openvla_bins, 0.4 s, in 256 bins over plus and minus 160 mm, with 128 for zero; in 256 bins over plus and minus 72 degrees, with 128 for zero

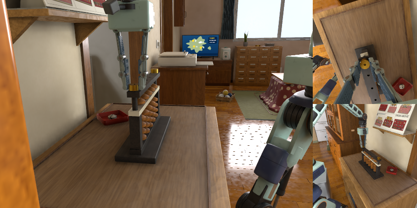R -56 -58 633, 2 96 27, -99 -3 17, 27. Base. Camera 339, -2 -96 -27

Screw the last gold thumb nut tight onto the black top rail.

128 128 128 128 175 142 68 128 128 128
